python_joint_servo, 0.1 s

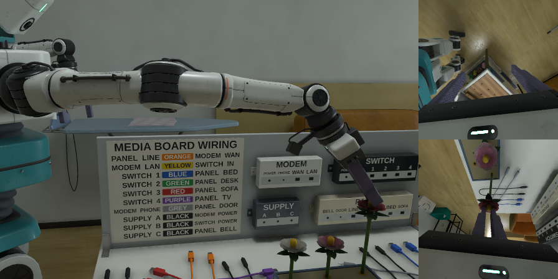R joints 107 73 -121 43 -91 50 -152, 494 -828 251, 36 -47 -80, 80 60 1, 13. L joints 112 59 -95 121 109 -88 -10, 381 205 314, 5 -14 -99, 95 30 0, 128. Torso joints 400. Base. Camera -272 -1004 538, 74 63 -23, 65 -76 2
right.servo_j([1.865, 1.267, -2.108, 0.745, -1.597, 0.876, -2.657])
right.gripper.move(0.013)
left.servo_j([1.960, 1.032, -1.653, 2.112, 1.897, -1.535, -0.175])
left.gripper.move(0.128)
torso.move(0.400)
base.move(0.000, 0.000, 0.000)

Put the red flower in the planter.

right.servo_j([1.854, 1.267, -2.108, 0.745, -1.592, 0.868, -2.654])
right.gripper.move(0.000)
